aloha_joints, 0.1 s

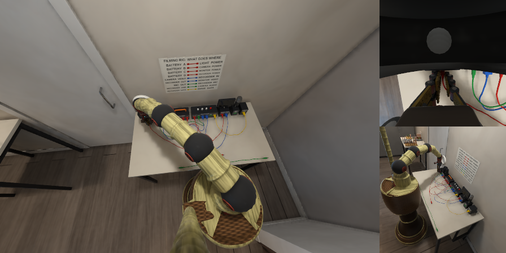R joints -38 71 15 43 -1 51 37, 662 489 54, 2 0 -100, 2 -100 0, 11. Torso joints 378. Base. Head -6 61. Camera 43 193 1050, 48 -6 -88, -11 -99 1
[-0.661, 1.235, 0.256, 0.746, -0.016, 0.884, 0.651, 0.08, 0.378, 0.000, 0.000, 0.000, -0.109, 1.065]

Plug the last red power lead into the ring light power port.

[-0.665, 1.216, 0.271, 0.765, -0.025, 0.856, 0.662, 0.19, 0.378, 0.000, 0.000, 0.000, -0.109, 1.065]
